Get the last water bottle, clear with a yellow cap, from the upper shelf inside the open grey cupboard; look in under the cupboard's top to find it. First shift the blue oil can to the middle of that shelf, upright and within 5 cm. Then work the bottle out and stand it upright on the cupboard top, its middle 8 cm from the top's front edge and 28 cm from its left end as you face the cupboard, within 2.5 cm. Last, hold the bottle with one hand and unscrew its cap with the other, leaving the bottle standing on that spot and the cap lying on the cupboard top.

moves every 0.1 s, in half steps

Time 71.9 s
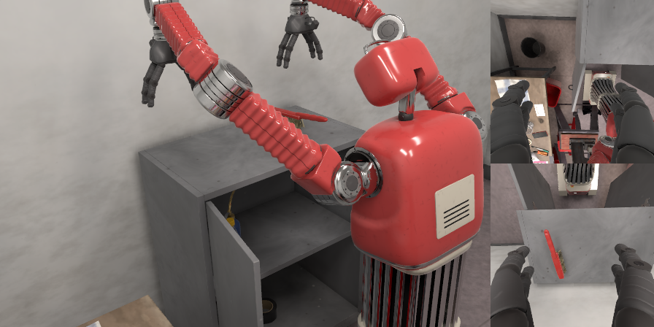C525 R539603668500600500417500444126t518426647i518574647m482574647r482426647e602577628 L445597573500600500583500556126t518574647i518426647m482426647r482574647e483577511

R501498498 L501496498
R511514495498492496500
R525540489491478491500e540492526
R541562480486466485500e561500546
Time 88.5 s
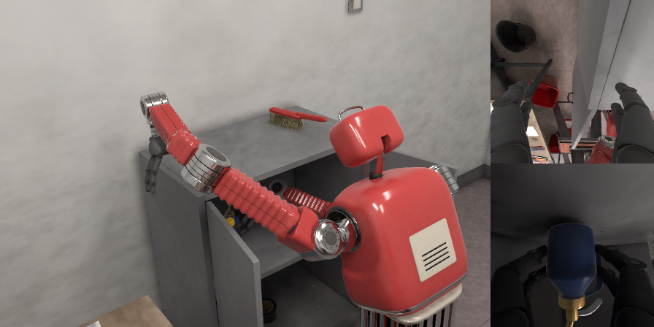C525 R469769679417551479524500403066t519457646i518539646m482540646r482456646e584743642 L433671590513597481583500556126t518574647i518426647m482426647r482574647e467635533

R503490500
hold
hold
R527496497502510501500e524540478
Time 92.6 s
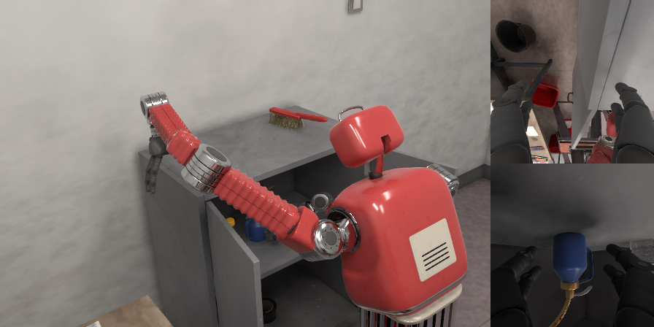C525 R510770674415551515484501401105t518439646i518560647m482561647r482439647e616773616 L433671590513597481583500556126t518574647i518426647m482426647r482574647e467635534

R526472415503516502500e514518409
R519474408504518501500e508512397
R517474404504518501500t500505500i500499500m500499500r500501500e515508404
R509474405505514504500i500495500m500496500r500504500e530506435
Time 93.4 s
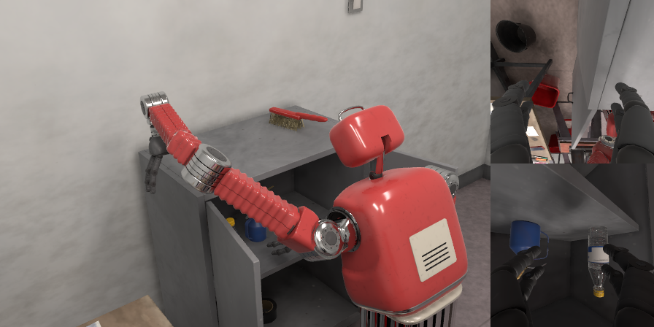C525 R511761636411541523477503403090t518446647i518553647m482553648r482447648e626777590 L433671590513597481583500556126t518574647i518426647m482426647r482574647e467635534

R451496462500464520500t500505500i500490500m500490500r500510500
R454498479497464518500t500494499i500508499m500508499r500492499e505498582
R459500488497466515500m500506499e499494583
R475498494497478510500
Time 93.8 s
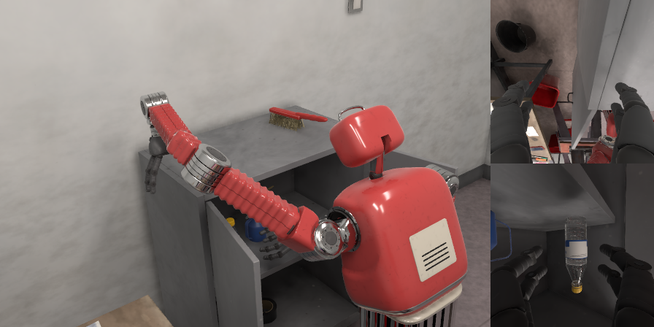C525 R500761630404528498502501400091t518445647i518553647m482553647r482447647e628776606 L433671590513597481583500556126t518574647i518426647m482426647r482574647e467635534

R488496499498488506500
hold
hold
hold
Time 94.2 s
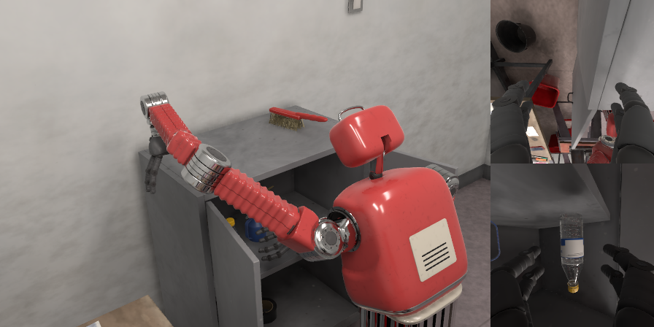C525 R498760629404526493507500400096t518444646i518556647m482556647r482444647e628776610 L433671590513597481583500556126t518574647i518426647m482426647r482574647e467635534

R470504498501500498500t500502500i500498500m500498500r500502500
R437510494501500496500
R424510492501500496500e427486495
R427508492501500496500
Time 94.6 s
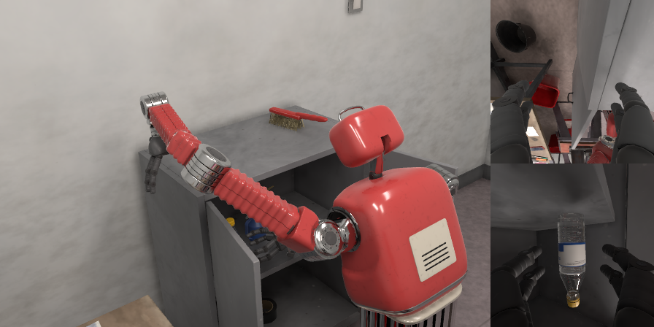C525 R487763629404528493507500400092t518446646i518554647m482554647r482446647e617774610 L433671590513597481583500556126t518574647i518426647m482426647r482574647e467635534

R433504494501500496500
R445500495t500501500i500498500m500498500r500501500
R456498496t500504500i500496500m500496500r500504500
R468498497t500502500i500496500m500495500
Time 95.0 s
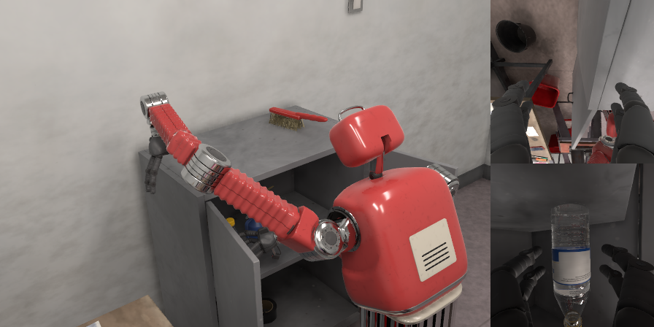C525 R474764627405530493508500400089t518447646i518552647m482553647r482447647e606771611 L433671590513597481583500556126t518574647i518426647m482426647r482574647e467635534

R481498499t500512501i500482500m500482500r500518500
Rt500501500i500499500m500499500r500501500
R501496498t500505500i500492500m500492500r500509500
R501496498t500495500i500499500m500499500r500501500
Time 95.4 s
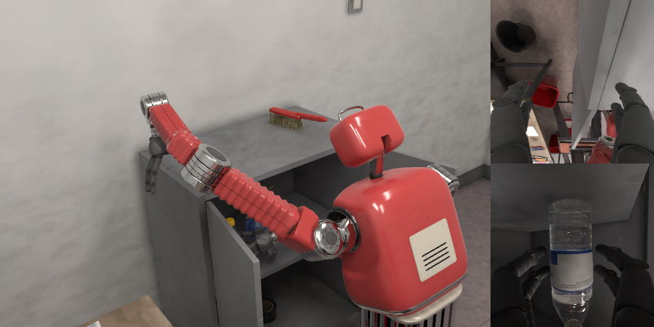C525 R472764627405530493507500400076t518453647i518545647m482544647r482455647e604770611 L433671590513597481583500556126t518574647i518426647m482426647r482574647e467635534

Rt500501500i500495500m500495500r500504500
Rt500503500i500495500m500495500r500505500
Rt500505500i500495500m500495500
Rt500505500i500495500m500495500r500505500
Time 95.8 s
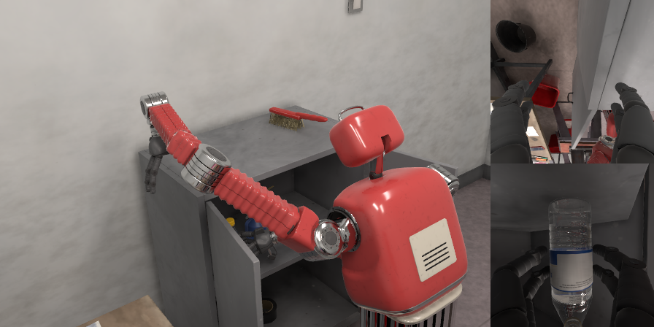C525 R472764627405530493507500400067t518455647i518538647m482538647r482461647e604770611 L433671590513597481583500556126t518574647i518426647m482426647r482574647e467635534

Rt500505500i500495500m500495500r500500499
Rt500505500i500495500m500495500
Rt500505500i500500499m500499500
Rt500501500i500501500
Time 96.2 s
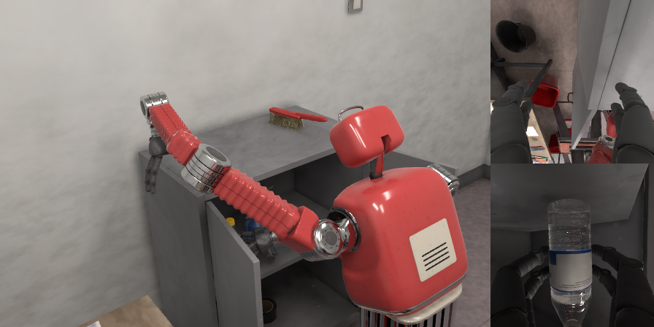C525 R472764627405530493507500400059t518460647i518536647m482535647r482460646e604770611 L433671590513597481583500556126t518574647i518426647m482426647r482574647e467635534

Rt500510499i500484497m500485497r500516498
Rt500521496i500468491m500469491r500531493
Rt500529491i500458484m500458483r500541486
Ri500461485m500461484
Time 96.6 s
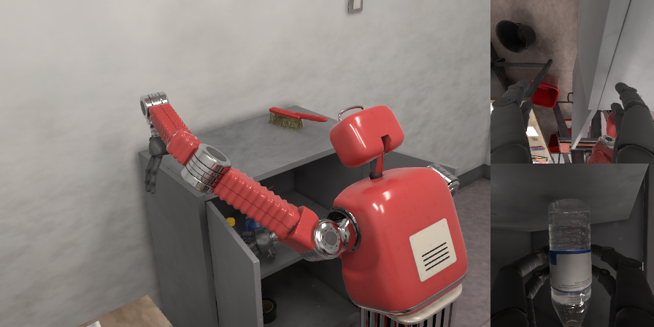C525 R472764627405530493507500400053t518463646i518532646m482531646r482464646e604770611 L433671590513597481583500556126t518574647i518426647m482426647r482574647e467635534

R501490498r500539487
R501486498t500527493
R500478500t500526493
R500476500e491498491
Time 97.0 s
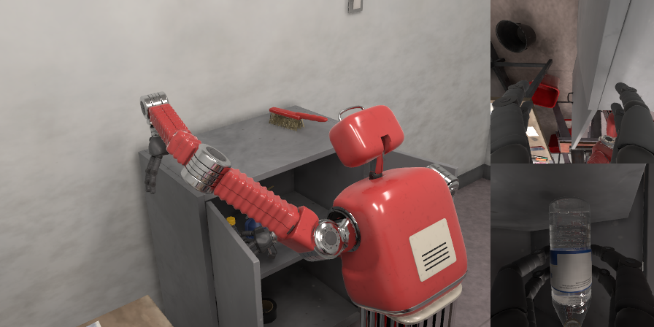C525 R472762627405530493507500400053t519464646i518532646m482531646r482466646e603769611 L433671590513597481583500556126t518574647i518426647m482426647r482574647e467635534

R501484498e494500491
R501490498e500500497
hold
R501494498
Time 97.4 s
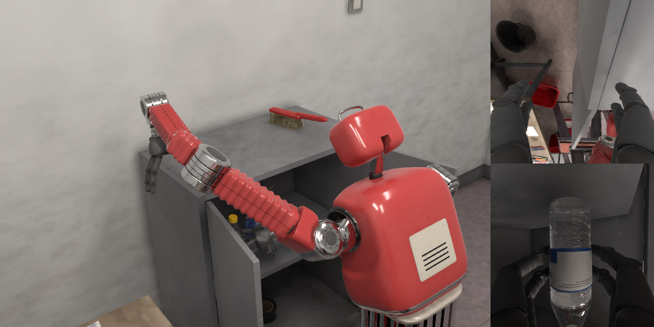C525 R472761627405530493507500400053t519464646i518532646m482531646r482466646e603769610 L433671590513597481583500556126t518574647i518426647m482426647r482574647e467634534

hold
hold
R519494491
R537492482500498500500
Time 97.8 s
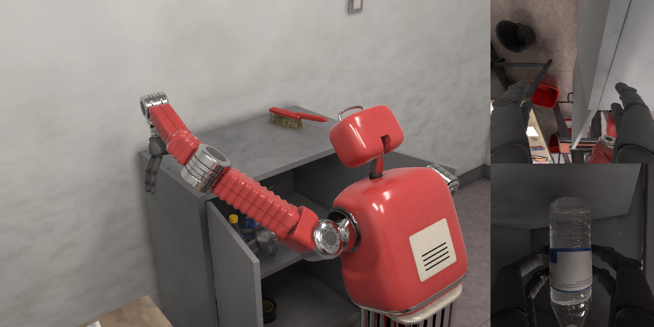C525 R472761627405530493507500400053t519464646i518532646m482531646r482466646e604770610 L433671590513597481583500556126t518574647i518426647m482426647r482574647e467635534

R550490475500496500500
R558486468500496500500
R562484458e550518472
R565480451e550518457
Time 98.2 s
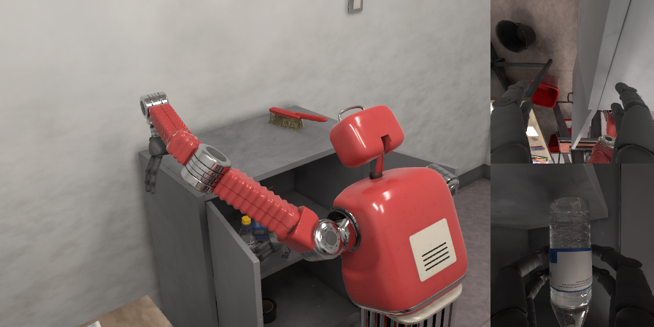C525 R485759620405530491509500400053t519464646i518532646m482531646r482466646e614774606 L433671590513597481583500556126t518574647i518426647m482426647r482574647e467634534

R565476441500502500500e548516441
R561474436500506500500e543512430
R560474434500506500500e544508426
R557474438500506500500e544502428
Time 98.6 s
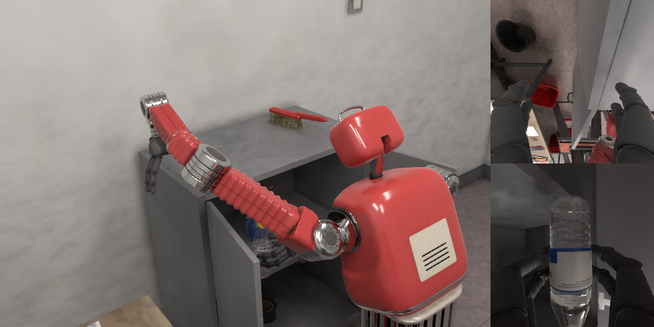C525 R499755607405531494506500400053t519464646i518532646m482531646r482466646e624777592 L433671590513597481583500556126t518574647i518426647m482426647r482574647e467635534

R554478445500506500500e546498437
R547482455e541498450
R529488474
R509492491
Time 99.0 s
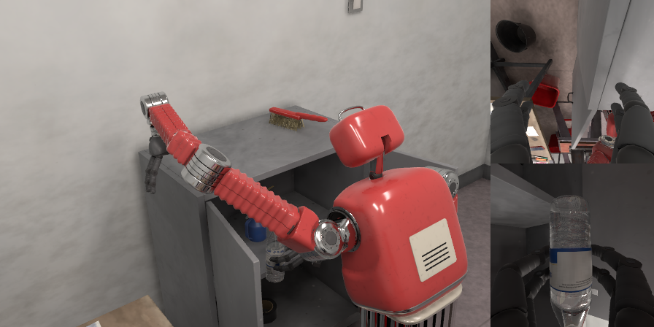C525 R509751598405531497503500400053t519464646i518532646m482531646r482466646e632776581 L433671590513597481583500556126t518574647i518426647m482426647r482574647e467635534

hold
hold
hold
R501492498e504498508 L501492498
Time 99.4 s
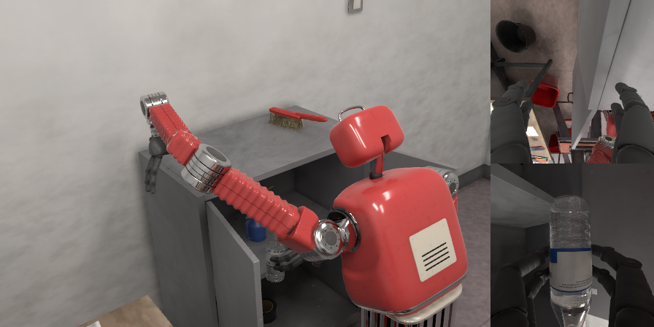C525 R509751597405531497504500400053t519464646i518532646m482531646r482466646e632776581 L433671590513597481583500556126t518574647i518426647m482426647r482574647e467635534

R501486498502500501500e505494524 L502484497
R501478498i500461485m500463486r500536488e507488535 L502476497e504482501
R501472498e506482536 L502472497e504478501
R501466498e505474533 L502468497e507472500
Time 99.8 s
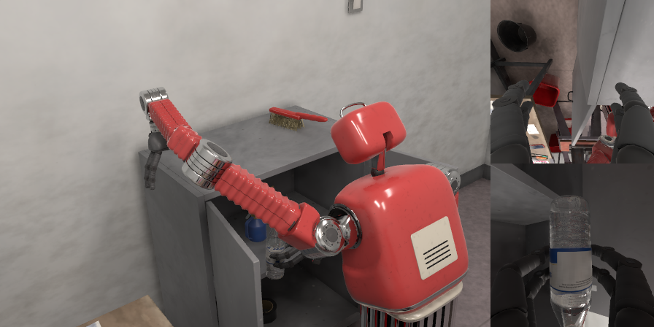C525 R509747597405530497503501400053t519464646i518532646m482531646r482466646e633774587 L433667590513597481583500556126t518574647i518426647m482426647r482574647e468631534

R501460498e504466532 L502462497e509464501
R500456500e504460532 L502454497e510460503
R501448498e502456531 L503450500502500501500e511456505
R501442498502500501500e499454532 L501444498e513456509
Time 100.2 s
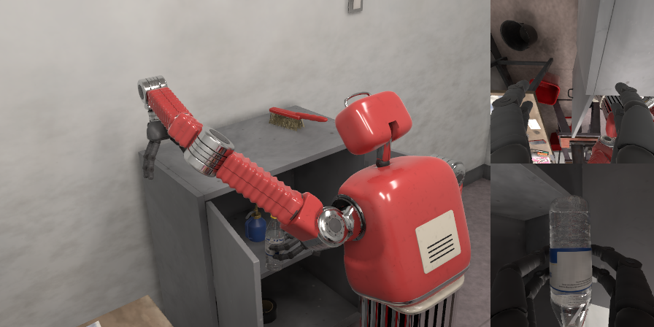C525 R509738597405530497503501400053t519464646i518532646m482531646r482466646e633765594 L434657590512597482583500556126t518574647i518426647m482426647r482574647e470622535

R503446500e501456530 L502446497e513458509
R502454501e502458524 L501456498e511460508
R500456500e503456520 L501458498e510462507
R501456498e503454517 L501456498e510460507
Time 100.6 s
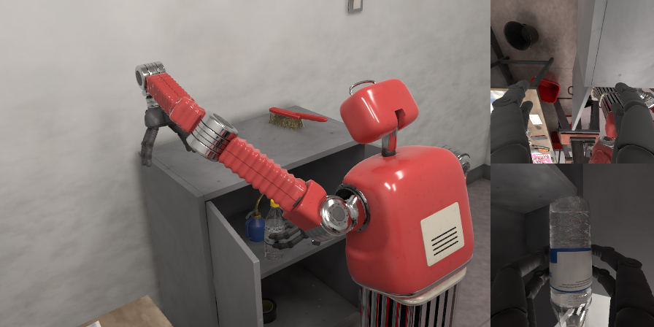C525 R509728598405530497503501400053t519464646i518532646m482531646r482466646e633755600 L434647590512598482583500556126t518574647i518426647m482426647r482574647e473613537

R502454497e504454515 L503456500e511460508
R501454498e503454517 L503456500e511460508
R501454498e503454517 L501456498e511462508
R503456500e504454515 L501458498e510462507
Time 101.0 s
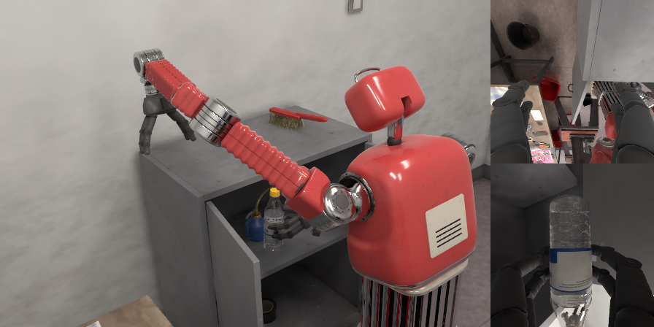C525 R508720597405530497503501400053t519464646i518532646m482531646r482466646e634745603 L434639590512598482583500556126t518574647i518426647m482426647r482574647e475604539

R503460500e505454514 L501460498e510462507
R501456498e502454514 L501456498e510462510
R501454498e501454513 L502454497e511462508
R501456498e502454511 L504454495e512460504
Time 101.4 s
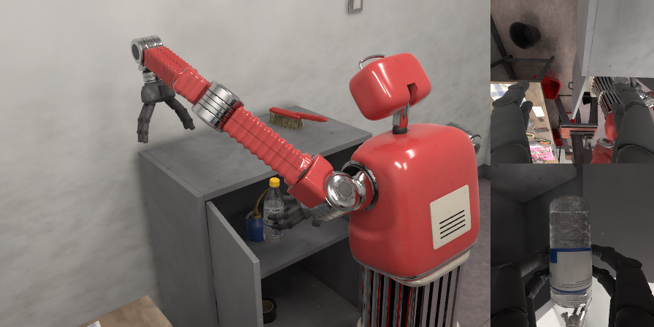C525 R509710597405530497503501400053t519464646i518532646m482531646r482466646e635735606 L434629590512598482583500556126t518574647i518426647m482426647r482574647e477595541

R501458498e505454511 L505452494502500501500e510458500
R501458498e505454511 L506446492503500502500e509454494
R501456498e505452511 L507440490503500502500e510452490
R503454500e503452512 L509436487503500502500e509450487
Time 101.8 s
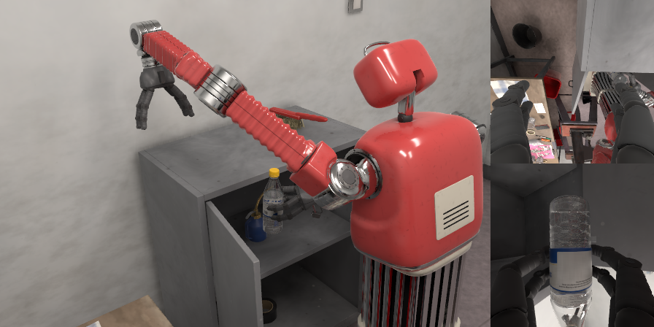C525 R509702597405530497503501400053t519464646i518532646m482531646r482466646e635724608 L435618588511598483583500556126t518574647i518426647m482426647r482574647e480586540

R502454501e503452512 L509436487503500502500e512448484
R501454498i501461484r501536488e502452511 L509434487505500504500e511450485
R501454498e502452511 L508434486e511450485
R501458498e503454510 L508442486503500502500e508452486
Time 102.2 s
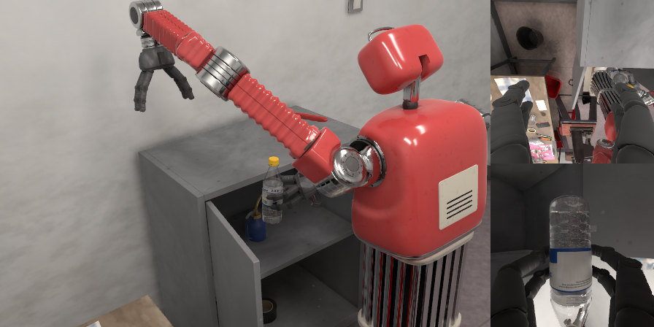C525 R509692597405530497503501400053t519464646i518532646m482531646r482466646e636714611 L436604586509599486583500556126t518574647i518426647m482426647r482574647e482574537

R501454498e500452510 L508438489503500502500e509452487
R501456498e503452510 L508442489503500502500e507454487
R503454500e503452510 L508440489503500502500e509452487
R503458500498500499500e504454508 L508444489e507454487
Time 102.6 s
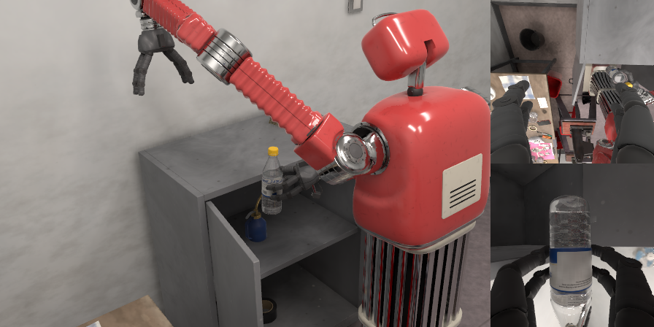C525 R509683597405530497503501400053t519464646i518532646m482531646r482466646e636703613 L438592584508599488583500556126t518574647i518426647m482426647r482574647e484564534

R501454498e501450508 L508438489503500502500e510450490
R501456498e503452510 L507442490e507454487
R501454498i501461484m501464487r501536488e503450510 L507440490503500502500e505452489
R501454498e503450510 L507440490e508452489
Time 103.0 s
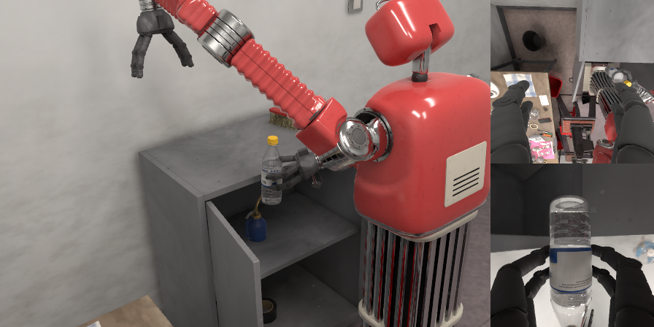C525 R509674597405530497503500400053t519464646i518532646m482531646r482466646e637692615 L439579582506599490583500556126t518574647i518426647m482426647r482574647e486553532

R501454498e503450510 L508442489502500501500e507452487
R503452500e502448511 L509442491503500502500e505452489
R503456500e502452511 L506446492e504456491
R501454498e500452510 L506446492502500501500e507456493
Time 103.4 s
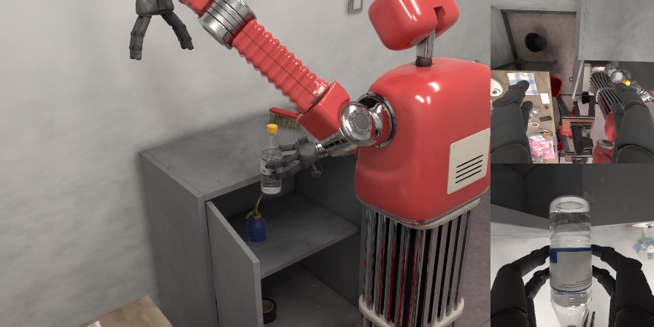C525 R509666597405530497503500400053t519464646i518532646m482531646r482466646e637681617 L440569580505600492583500556126t518574647i518426647m482426647r482574647e487543529

R501454498e500452510 L506446492502500501500e506454492
R501458498e502452511 L506448492e504456491
R501462498e503452510 L506454492502500501500e501458488
R500466500e504454508 L504462495e501458486
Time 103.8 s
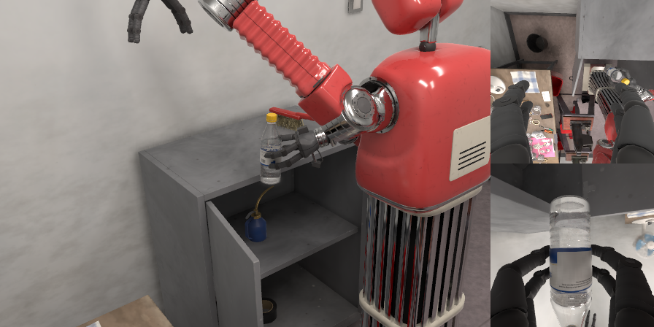C525 R509657597405530497503500400053t519464646i518532646m482531646r482466646e638670619 L441557579504600493583500556126t518574647i518426647m482426647r482574647e488533528

R503472500e504462508 L504470495e501466488
R503480500e503474510 L504478495e500478493
R501486498e500484510 L502484497e500490497
Re499492509 Le500496500
